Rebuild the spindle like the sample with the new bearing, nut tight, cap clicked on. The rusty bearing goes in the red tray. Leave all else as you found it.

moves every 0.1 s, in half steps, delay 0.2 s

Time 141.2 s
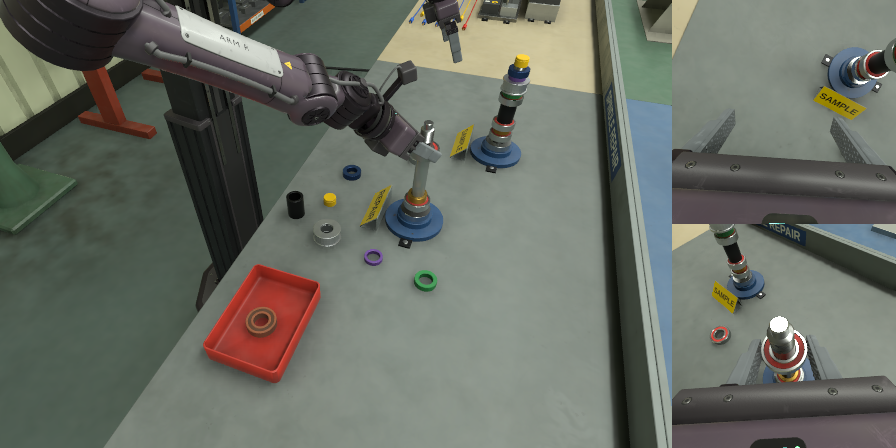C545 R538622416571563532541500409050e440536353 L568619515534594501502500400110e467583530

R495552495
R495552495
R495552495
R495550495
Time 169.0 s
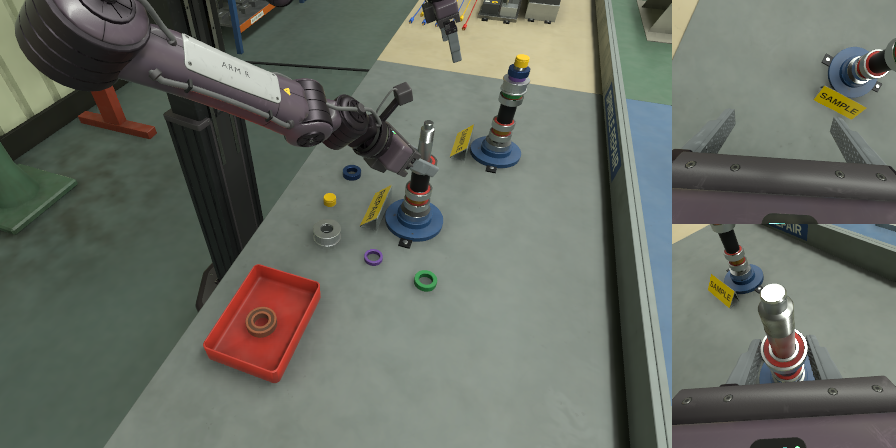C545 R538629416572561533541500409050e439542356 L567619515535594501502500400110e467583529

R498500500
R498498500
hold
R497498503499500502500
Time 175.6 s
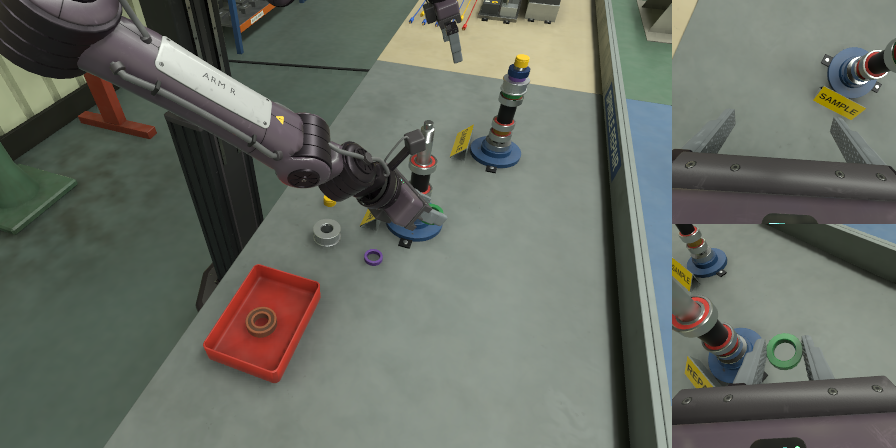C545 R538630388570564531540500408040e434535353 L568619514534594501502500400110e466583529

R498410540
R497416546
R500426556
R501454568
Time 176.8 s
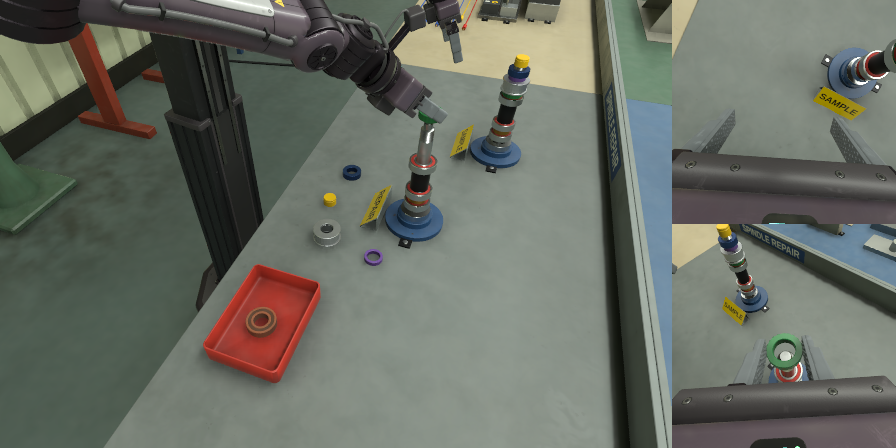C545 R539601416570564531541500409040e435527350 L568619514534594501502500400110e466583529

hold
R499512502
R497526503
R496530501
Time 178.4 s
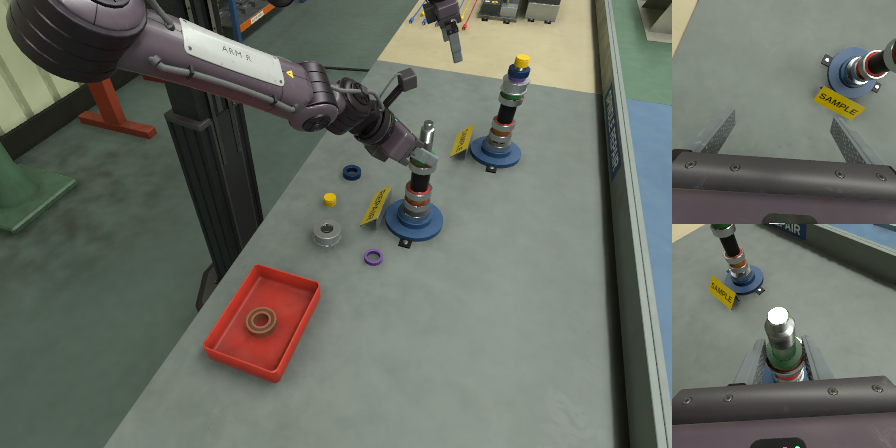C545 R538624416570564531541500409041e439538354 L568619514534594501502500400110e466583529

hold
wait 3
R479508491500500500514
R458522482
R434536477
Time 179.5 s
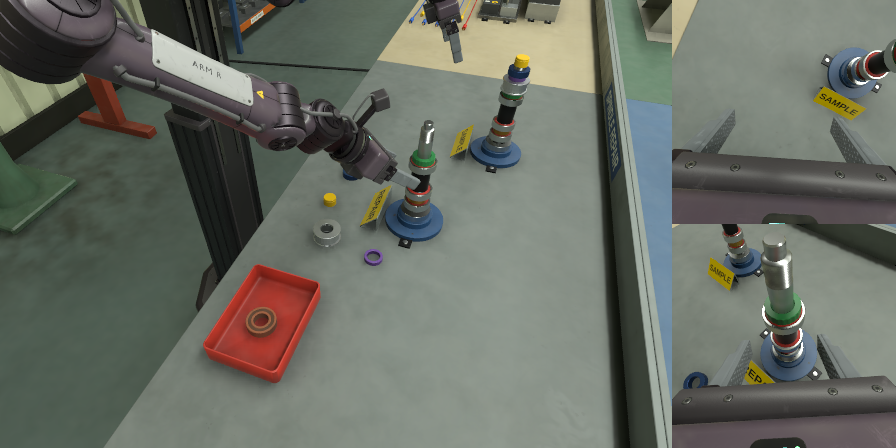C545 R525632411570564531541500409075e430538353 L568619514534594501502500400110e466583529

R414556485
R414554485
R416552486
R433542488
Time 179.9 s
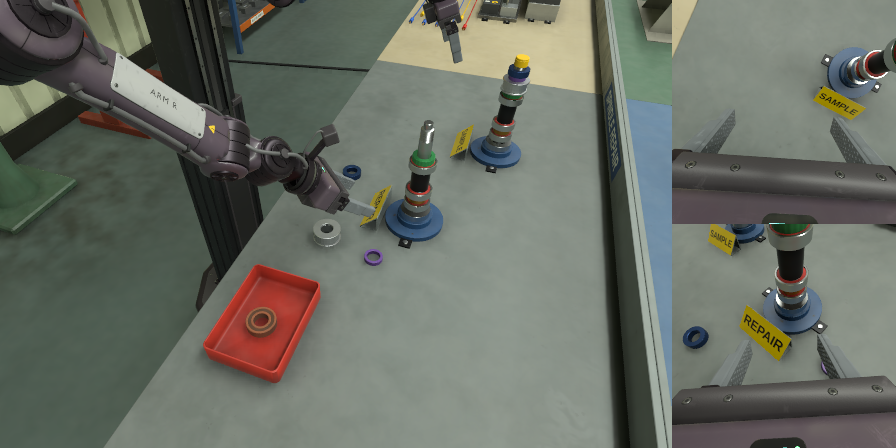C545 R506644407570564531541500409075e423540354 L568619514534594501502500400110e467583530

R455528493
R479512499
hold
R500500502
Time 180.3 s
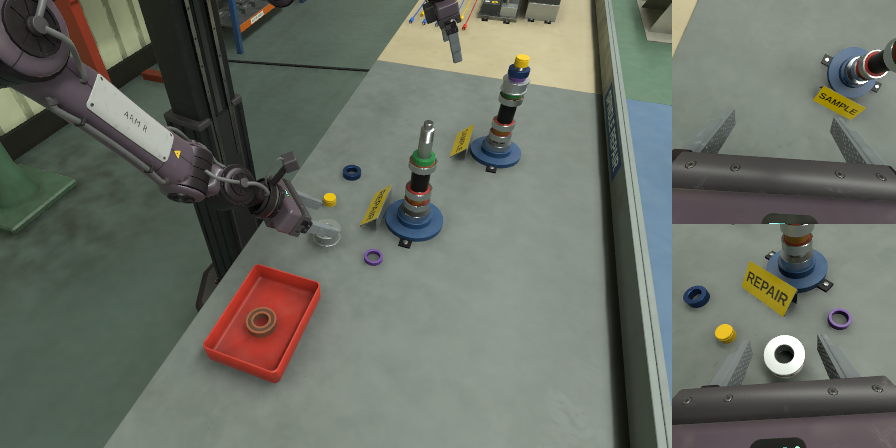C545 R491654404570564531541500409075e418543356 L568619514534594501502500400110e467583530

hold
R500502502
R507520504
R512540507
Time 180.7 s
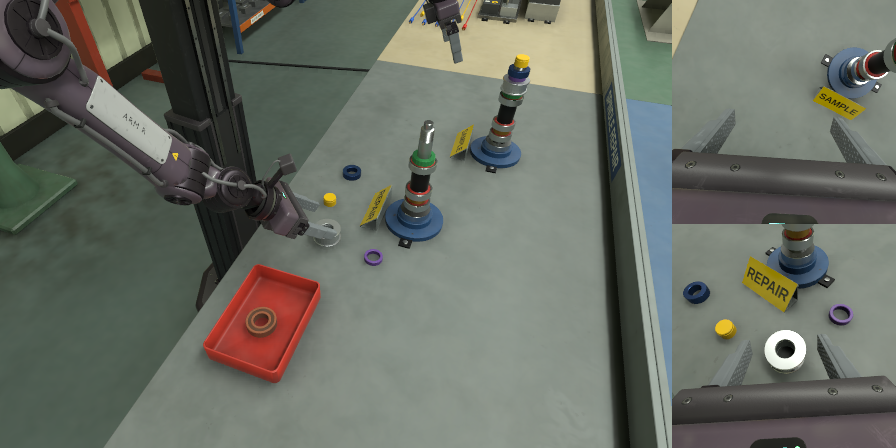C545 R491654404570564531541500409075e418543356 L568619514534594501502500400110e467583530

R510542508
R505534505500500500460
R503518503498500500460
R499506502498500500460
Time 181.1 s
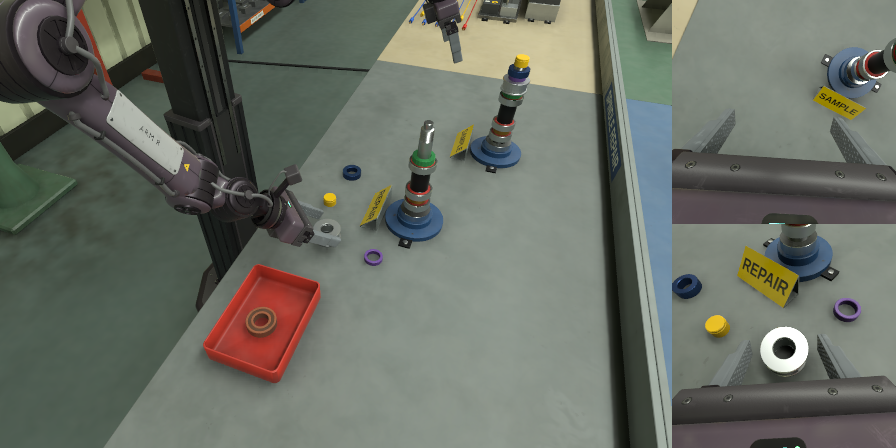C545 R493661405570564531541500409075e422549359 L568619514534594501502500400110e467583530

hold
R498500500500500500460
R500500502500500500460
R500500502500500500490
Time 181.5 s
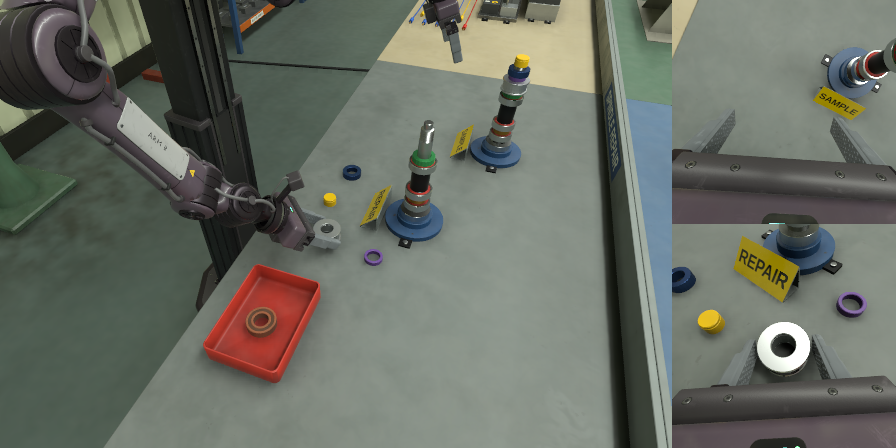C545 R493664405570564531541500409055e423551360 L568619514534594501502500400110e467583530

R500500502500500500490
R499500502500500500490
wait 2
R507480504
R516456506
R529432509
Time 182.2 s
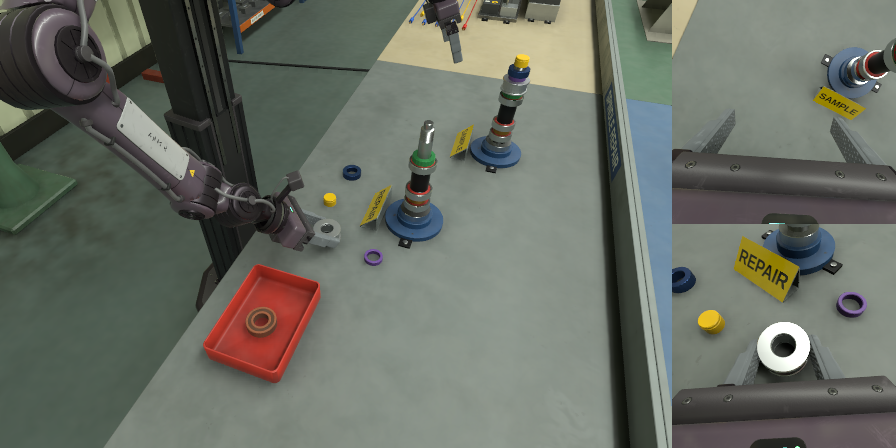C545 R493664405570564531541500409054e423551360 L568619514534594501502500400110e467583530

R536416511e496452476
R540408512
R542408512
R542408512
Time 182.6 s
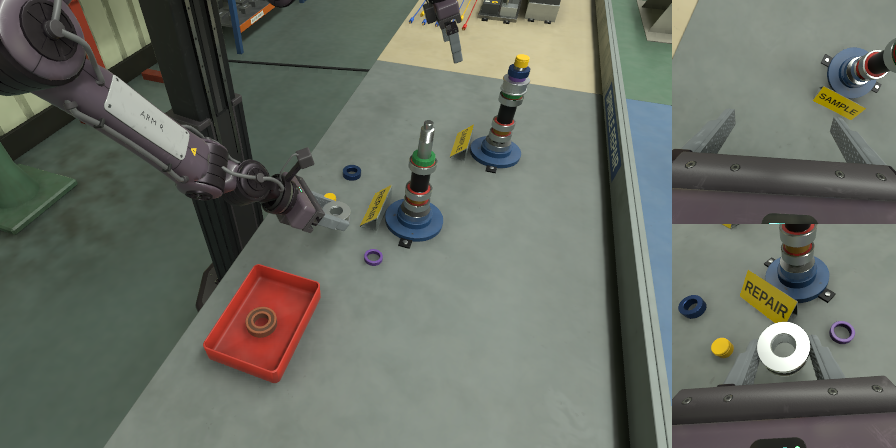C545 R499651407570564531541500409054e421543356 L568619514534594501502500400110e466583529

R540408512
R540408512
R542408510
R542408512
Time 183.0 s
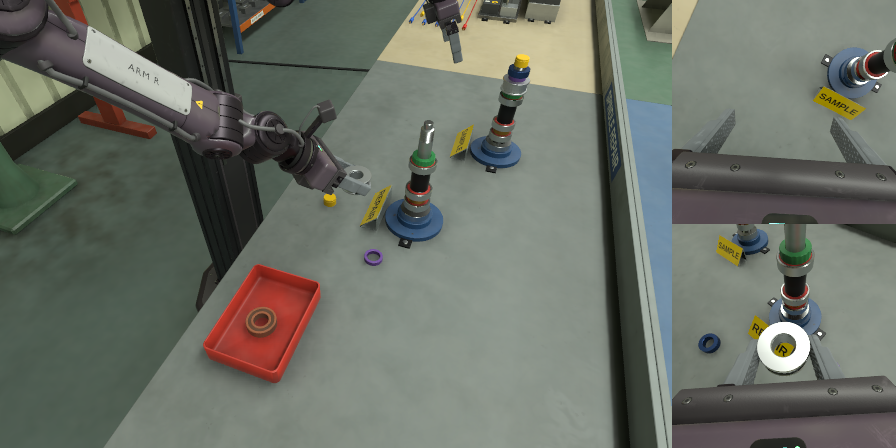C545 R507633409570564531541500409054e418533352 L568619514534594501502500400110e466583529

R542410512
R547414513e521474493
R556426517
R569454520
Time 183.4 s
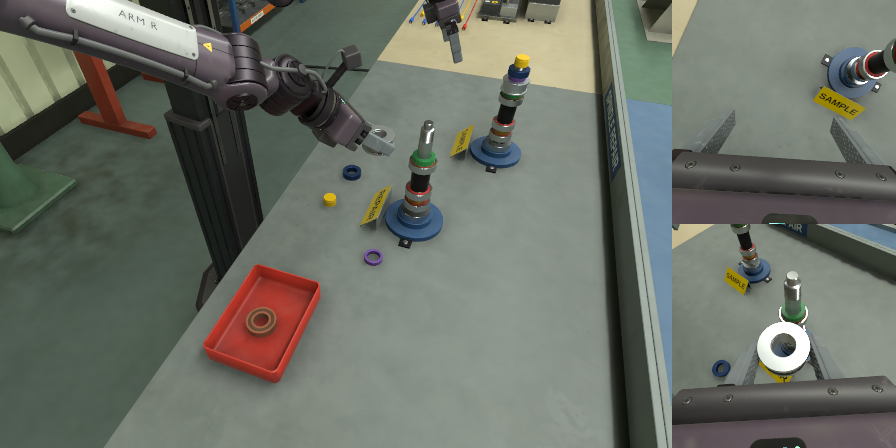C545 R518610411570564531541500409054e417526350 L568619514534594501502500400110e466583529

R573484521
R562502517
R542510512
R518508508
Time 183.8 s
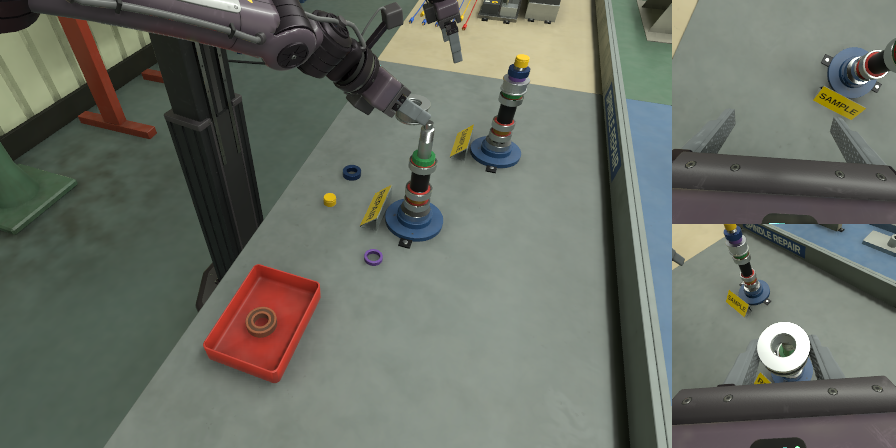C545 R532600415570564531541500409054e429525349 L568619514534594501502500400110e466583529

hold
hold
hold
hold
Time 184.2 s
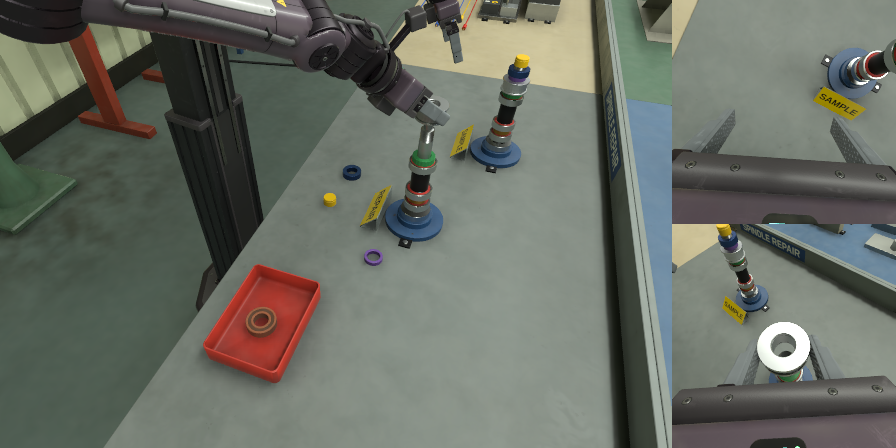C545 R539602416570564531541500409054e435527350 L568619514534594501502500400110e466583529

hold
hold
R498500500
hold
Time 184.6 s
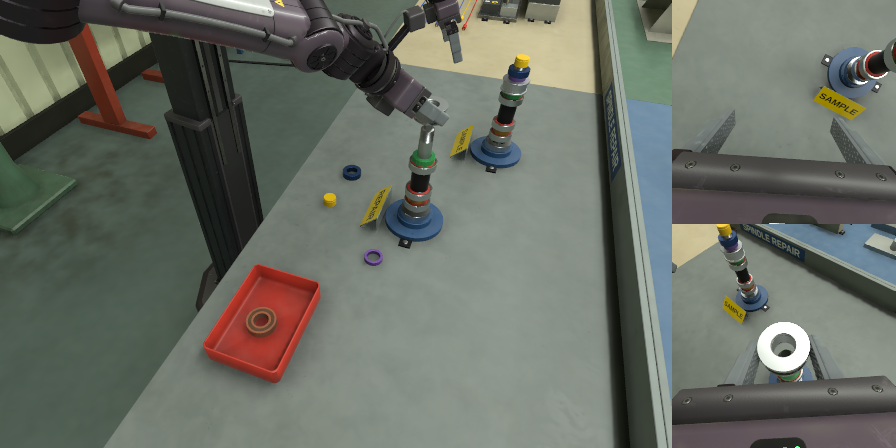C545 R538602416570564531541500409054e435527350 L568619514534594501502500400110e466583529

hold
hold
R498510500
R498522500
R499528502
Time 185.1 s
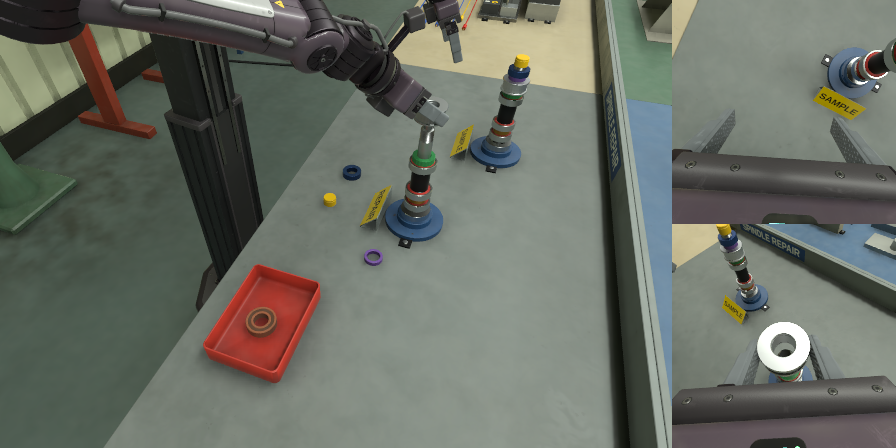C545 R538602416570564531541500409054e435527350 L568619514534594501502500400110e466583529

R499526502
R499532502
R499542502
R498548500
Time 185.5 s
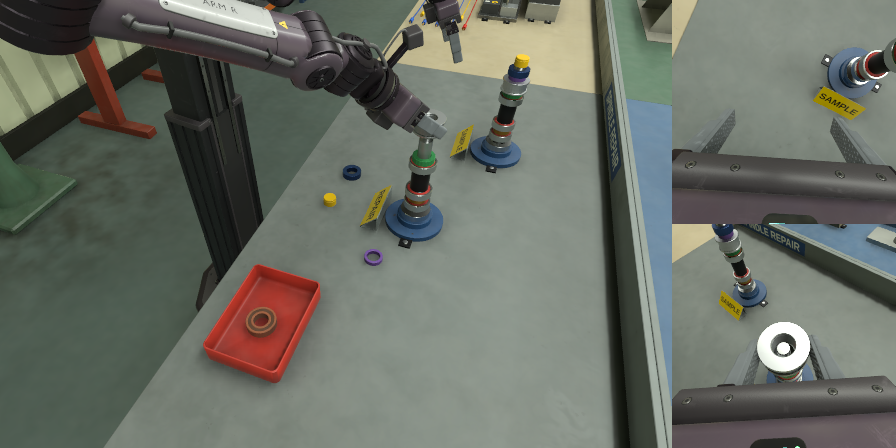C545 R538609416570564531541500409054e436530351 L568619514534594501502500400110e466583529

R498546500
R498536500
R499522502500500500521
R499510502
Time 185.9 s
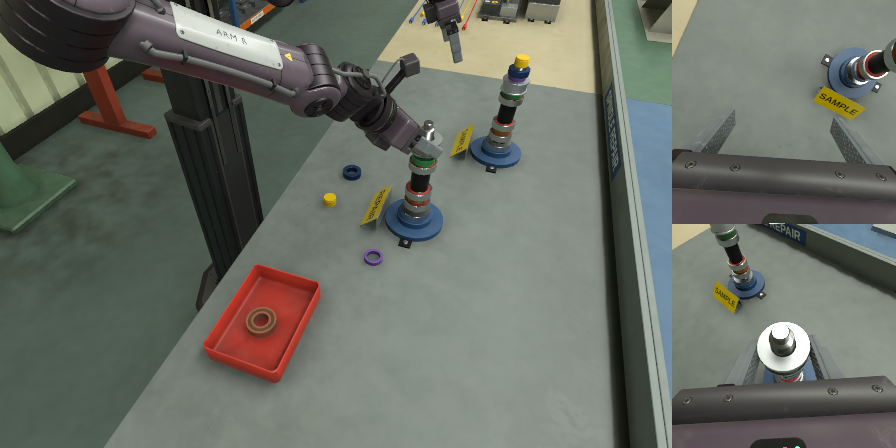C545 R538619416570564531541500409054e438535353 L568619514534594501502500400110e466583529

hold
hold
hold
hold
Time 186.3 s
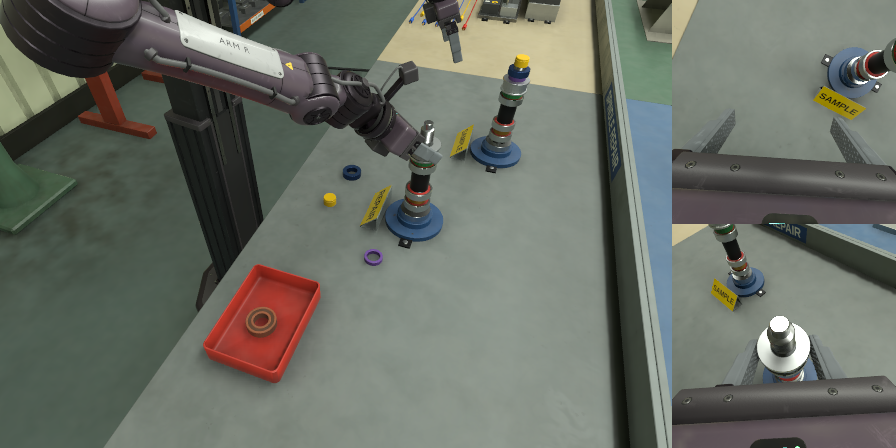C545 R538621416570564531541500409063e439537354 L568619514534594501502500400110e466583529

R498498500
hold
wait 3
R482506494500504500500
R461514485500506500500e476496496
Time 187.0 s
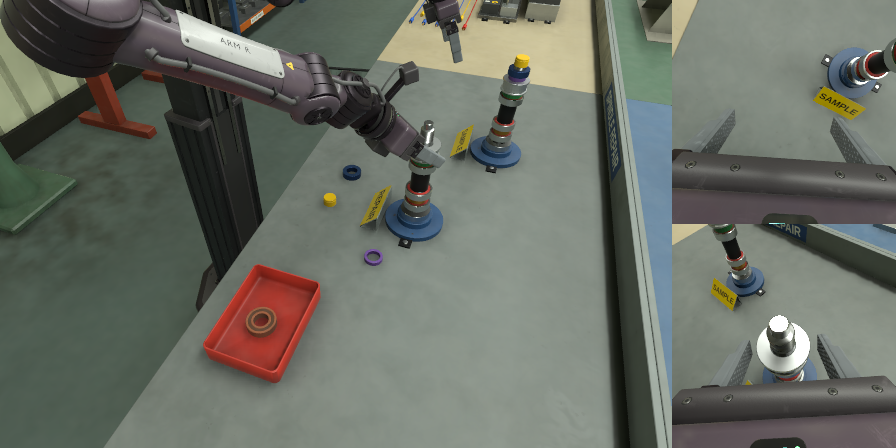C545 R538621416570564531541500409075e439537354 L568619514534594501502500400110e466583529

R442528476500510500500e464498495
R434538467500512498480
R438554460500514498500
R451566455500514500500
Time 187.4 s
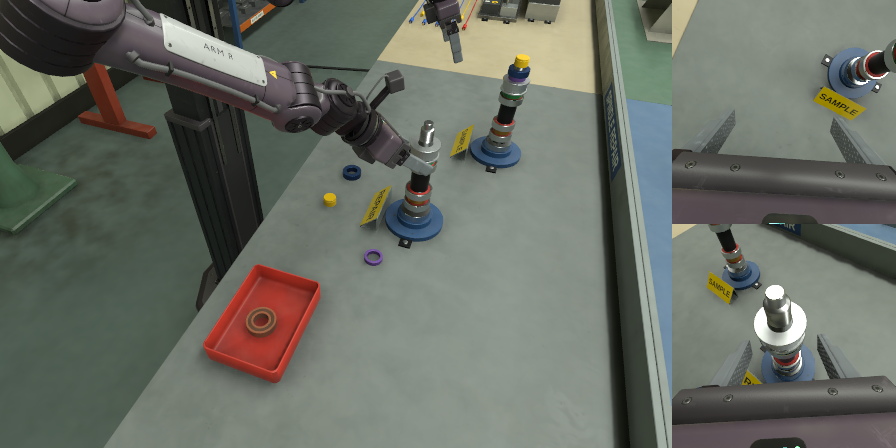C545 R531625413571565528536500407075e434536353 L568619514534594501502500400110e466583529

R462572450500514500500
R468572448500514500500
R468568448500514500500
R471562450500514500500
